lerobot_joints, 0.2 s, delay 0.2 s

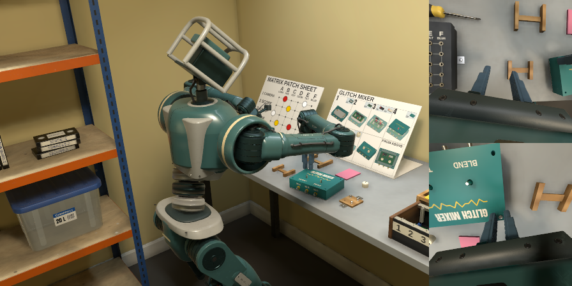R joints 80 18 -88 88 -99 87 -127, 468 -28 57, 0 2 -100, -30 95 2, 15. L joints 93 54 -99 132 -120 74 73, 425 162 114, 45 -9 -89, -18 -98 0, 40. Torso joints 372. Base. Camera -654 -1226 828, 47 80 -37, 84 -53 -9
{"right_j1.pos": 80.3, "right_j2.pos": 18.4, "right_j3.pos": -88.5, "right_j4.pos": 88.3, "right_j5.pos": -98.6, "right_j6.pos": 86.9, "right_j7.pos": -127.5, "right_grip.pos": 13, "left_j1.pos": 93.0, "left_j2.pos": 53.7, "left_j3.pos": -99.5, "left_j4.pos": 131.6, "left_j5.pos": -119.5, "left_j6.pos": 73.8, "left_j7.pos": 72.8, "left_grip.pos": 36, "t1.pos": 372.0, "forward.pos": 0.0, "left.pos": 0.0, "turn_left.pos": 0.0}

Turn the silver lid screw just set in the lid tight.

{"right_j1.pos": 78.1, "right_j2.pos": 18.1, "right_j3.pos": -85.6, "right_j4.pos": 88.0, "right_j5.pos": -100.9, "right_j6.pos": 89.3, "right_j7.pos": -92.0, "right_grip.pos": 0, "left_j1.pos": 92.9, "left_j2.pos": 53.7, "left_j3.pos": -99.5, "left_j4.pos": 131.6, "left_j5.pos": -119.5, "left_j6.pos": 73.8, "left_j7.pos": 72.8, "left_grip.pos": 36, "t1.pos": 372.1, "forward.pos": -0.1, "left.pos": 0.1, "turn_left.pos": 0.0}
